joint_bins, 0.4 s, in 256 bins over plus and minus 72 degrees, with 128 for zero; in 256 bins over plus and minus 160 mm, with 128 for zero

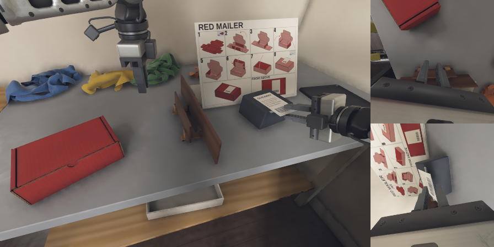R joints 101 79 -118 112 -126 10 -57, 533 -294 80, 81 41 -42, -38 -20 -91, 20. L joints 111 24 -102 72 -71 93 -43, 524 131 162, 0 0 -100, 100 2 0, 19. Torso joints 297. Base. Head 2 41. Camera 125 3 378, 75 3 -66, 4 -100 0

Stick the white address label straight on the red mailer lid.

132 128 125 128 133 129 124 0 128 128 128 128 128 128 128 44 128 128 128 128 128 128
